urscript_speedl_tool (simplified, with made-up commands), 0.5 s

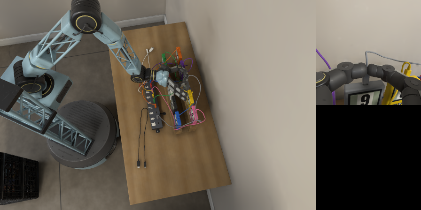R 163 1155 597, 100 0 -10, -10 -6 -99, 0, tips 0 -14 159, 30 121 160, 0 7 161, -30 118 163. Base. Camera 1420, 0 94 35, 100 0 0

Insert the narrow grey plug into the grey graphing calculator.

speedl(in_tool([-0.020, -0.002, -0.002, 0.00, 0.00, 0.00]), a=5)
rq_move(255)
set_thumb([0.000, 0.000, 0.000])
set_index([0.000, 0.005, -0.004])
set_middle([0.000, 0.000, 0.000])
set_ring([0.000, 0.010, -0.008])
set_base([0.000, 0.000, 0.000])
